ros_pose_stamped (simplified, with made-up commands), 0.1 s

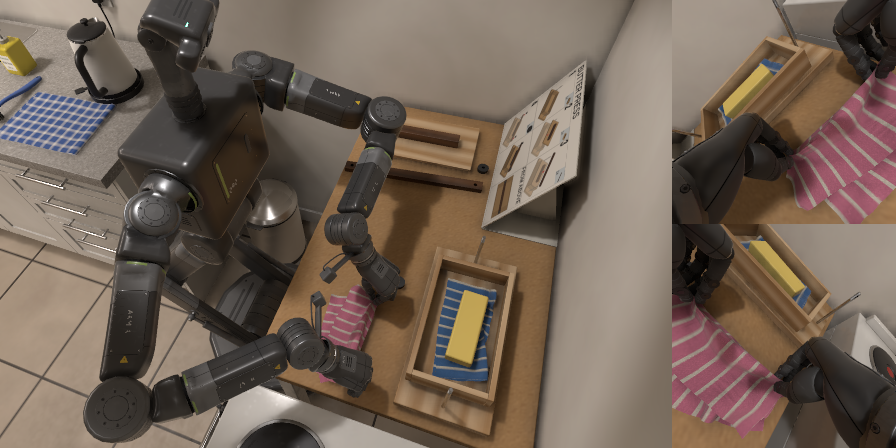R 421 -282 39, -11 0 -99, 97 21 -11, 0, tips 15 37 125, 22 52 126, 3 53 127, -13 47 122, -28 49 109. L 420 -95 39, -11 0 -99, -97 21 11, 0, tips 14 -39 124, 20 -52 126, 4 -50 125, -13 -47 121, -28 -49 109. Base. Camera 561 -573 1045, -25 53 -81, 94 34 -6
right_pose: {position: {x: 0.4215, y: -0.2818, z: 0.0391}, orientation: {x: -0.626, y: -0.778, z: 0.034, w: 0.044}}
right_gripper: {position: 0.0002}
right_thumb: {thumb_x: 0.0145, thumb_y: 0.0373, thumb_z: 0.1253}
right_index: {index_x: 0.0217, index_y: 0.0516, index_z: 0.1260}
right_middle: {middle_x: 0.0034, middle_y: 0.0534, middle_z: 0.1265}
right_ring: {ring_x: -0.0127, ring_y: 0.0474, ring_z: 0.1220}
right_little: {little_x: -0.0279, little_y: 0.0491, little_z: 0.1090}
left_pose: {position: {x: 0.4199, y: -0.0952, z: 0.0393}, orientation: {x: 0.629, y: -0.775, z: -0.034, w: 0.045}}
left_gripper: {position: 0.0000}
left_thumb: {thumb_x: 0.0144, thumb_y: -0.0391, thumb_z: 0.1243}
left_index: {index_x: 0.0203, index_y: -0.0525, index_z: 0.1262}
left_middle: {middle_x: 0.0037, middle_y: -0.0502, middle_z: 0.1250}
left_ring: {ring_x: -0.0127, ring_y: -0.0473, ring_z: 0.1213}
left_little: {little_x: -0.0279, little_y: -0.0485, little_z: 0.1092}
base: {forward: 0.0000, left: 0.0000, turn_left: 0.000}

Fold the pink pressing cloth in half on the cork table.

right_pose: {position: {x: 0.4484, y: -0.2828, z: 0.0267}, orientation: {x: -0.626, y: -0.779, z: 0.022, w: 0.034}}
right_gripper: {position: 0.0000}
right_thumb: {thumb_x: 0.0165, thumb_y: 0.0572, thumb_z: 0.1179}
right_index: {index_x: 0.0198, index_y: 0.0389, index_z: 0.1207}
right_middle: {middle_x: 0.0042, middle_y: 0.0457, middle_z: 0.1228}
right_ring: {ring_x: -0.0127, ring_y: 0.0483, ring_z: 0.1220}
right_little: {little_x: -0.0277, little_y: 0.0494, little_z: 0.1087}
left_pose: {position: {x: 0.4476, y: -0.0945, z: 0.0261}, orientation: {x: 0.630, y: -0.776, z: -0.025, w: 0.036}}
left_thumb: {thumb_x: 0.0168, thumb_y: -0.0562, thumb_z: 0.1178}
left_index: {index_x: 0.0198, index_y: -0.0416, index_z: 0.1218}
left_middle: {middle_x: 0.0047, middle_y: -0.0463, middle_z: 0.1232}
